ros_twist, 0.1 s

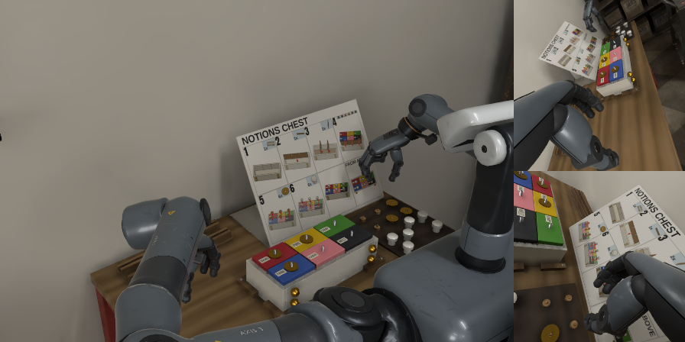R 621 -382 143, 1 0 -100, 63 78 0, 43, tips 17 17 124, 26 77 124, 6 77 125, -13 41 67. L 438 260 209, 1 0 -100, -52 85 0, 66, tips 17 -6 124, 27 -88 125, 6 -88 125, -13 -40 67. Base. Camera -333 623 936, 73 -47 -50, -54 -84 0

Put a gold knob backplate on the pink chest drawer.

right_twist: {linear: {x: 0.047, y: -0.232, z: -0.038}, angular: {x: 0.00, y: 0.00, z: 0.00}}
right_gripper: {position: 0.043}
right_thumb: {thumb_x: 0.000, thumb_y: 0.000, thumb_z: 0.000}
right_index: {index_x: 0.000, index_y: 0.000, index_z: 0.000}
right_middle: {middle_x: 0.000, middle_y: 0.000, middle_z: 0.000}
right_ring: {ring_x: 0.000, ring_y: 0.000, ring_z: 0.000}
left_twist: {linear: {x: 0.000, y: 0.000, z: 0.000}, angular: {x: 0.00, y: 0.00, z: 0.00}}
left_gripper: {position: 0.066}
left_thumb: {thumb_x: 0.000, thumb_y: 0.000, thumb_z: 0.000}
left_index: {index_x: 0.000, index_y: 0.000, index_z: 0.000}
left_middle: {middle_x: 0.000, middle_y: 0.000, middle_z: 0.000}
left_ring: {ring_x: 0.000, ring_y: 0.000, ring_z: 0.000}
cmd_vel: {linear: {x: 0.000, y: 0.000}, angular: {z: 0.00}}
